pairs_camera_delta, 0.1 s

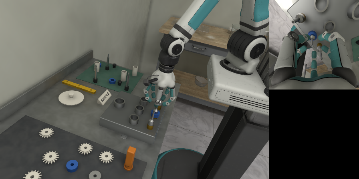R 100 45 868, -15 82 55, 23 -51 83, 50, tips 0 -33 147, 32 -10 147, 20 26 147, -19 27 147, -31 -10 147. Base. Camera 638, 15 -83 -54

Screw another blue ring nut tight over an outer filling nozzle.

position x=-16 y=-43 z=+8 rotation rx=+1.6 ry=-9.1 rz=-6.0 grip=+3 thumb thumb_x=+0 thumb_y=-2 thumb_z=+0 index index_x=+1 index_y=-1 index_z=+0 middle middle_x=+1 middle_y=+2 middle_z=+0 ring ring_x=-1 ring_y=+1 ring_z=+0 little little_x=-2 little_y=-1 little_z=+0
